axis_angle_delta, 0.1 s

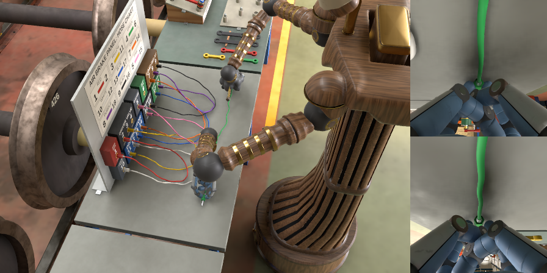R 520 -434 9, 0 -57 -82, 70 -59 41, 0, tips 0 28 135, -29 2 100, 0 27 178, -27 0 179. L 524 318 9, -2 58 -82, -69 -60 -41, 0, tips 0 -28 134, -29 -2 100, 3 -18 175, -18 3 176. Base. Camera 221 1337 1705, 17 -62 -77, -98 -22 -4

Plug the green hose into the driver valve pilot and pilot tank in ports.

right position: 0.0 0.0 0.0; thumb: 0.0 0.7 -1.3; index: 0.4 -0.2 1.4; middle: 0.0 0.0 0.0; ring: 0.0 0.0 0.1
left position: 0.0 0.0 -0.1; rotation: -1.00 0.02 -0.10 0.1; thumb: 0.0 -0.7 -1.2; index: 0.4 0.2 1.3; middle: -0.6 1.4 -0.8; ring: 1.4 -0.5 -0.8
base: 0.0 0.0 0.0
